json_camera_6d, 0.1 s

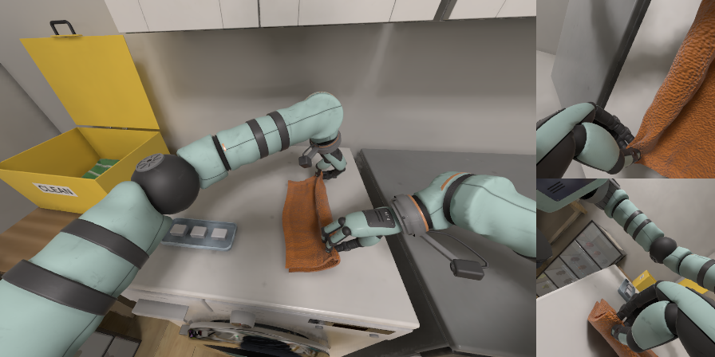R 127 130 339, -34 68 65, -94 -30 -17, 3, tips 14 35 103, 19 51 105, 4 50 105. L 147 -11 498, -23 41 88, -96 -26 -13, 3, tips 13 -33 104, 17 -49 104, 4 -48 104. Base. Head 6 24. Camera 470, -3 -75 -66
{"right": {"position": [0.127, 0.130, 0.339], "rotation": [-0.080, 0.666, -0.742, -0.937, -0.304, -0.172], "gripper": 0.003, "thumb": [0.014, 0.035, 0.103], "index": [0.019, 0.051, 0.105], "middle": [0.004, 0.050, 0.105]}, "left": {"position": [0.147, -0.011, 0.498], "rotation": [-0.177, 0.874, -0.453, -0.958, -0.259, -0.126], "gripper": 0.003, "thumb": [0.013, -0.033, 0.104], "index": [0.017, -0.049, 0.104], "middle": [0.004, -0.048, 0.104]}, "base": [0.000, 0.000, 0.000], "head": [0.106, 0.418]}

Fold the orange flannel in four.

{"right": {"position": [0.139, 0.139, 0.344], "rotation": [-0.079, 0.666, -0.742, -0.938, -0.302, -0.171], "gripper": 0.000, "thumb": [0.014, 0.046, 0.098], "index": [0.017, 0.040, 0.101], "middle": [0.004, 0.046, 0.103]}, "left": {"position": [0.159, -0.002, 0.503], "rotation": [-0.167, 0.875, -0.455, -0.960, -0.249, -0.127], "gripper": 0.000, "thumb": [0.015, -0.048, 0.097], "index": [0.017, -0.041, 0.101], "middle": [0.004, -0.045, 0.103]}, "base": [0.000, 0.000, 0.000], "head": [0.105, 0.418]}
